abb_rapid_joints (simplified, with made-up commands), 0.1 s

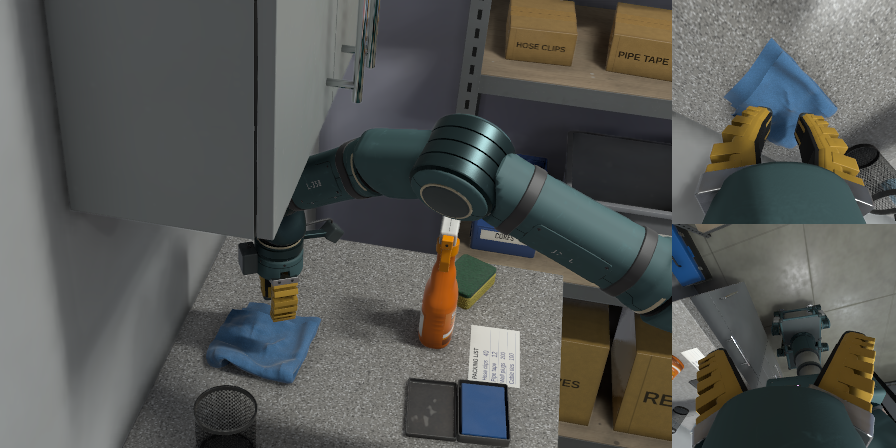R joints -43 37 -9 104 -14 52 44, 459 75 248, 0 0 -100, 0 -100 0, 87. L joints 98 41 32 74 -32 53 -115, 172 773 87, 0 0 -100, -81 -58 0, 28. Torso joints 185. Camera -905 384 1058, 78 22 -59, 31 -95 5
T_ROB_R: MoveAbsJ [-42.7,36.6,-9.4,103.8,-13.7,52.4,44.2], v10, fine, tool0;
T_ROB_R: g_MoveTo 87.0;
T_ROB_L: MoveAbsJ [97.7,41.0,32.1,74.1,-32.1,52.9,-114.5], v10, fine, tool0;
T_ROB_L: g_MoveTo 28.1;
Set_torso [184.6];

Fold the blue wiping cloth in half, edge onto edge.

T_ROB_L: MoveAbsJ [96.1,40.1,29.7,76.0,-30.7,51.1,-105.3], v100, fine, tool0;
T_ROB_L: g_MoveTo 26.0;
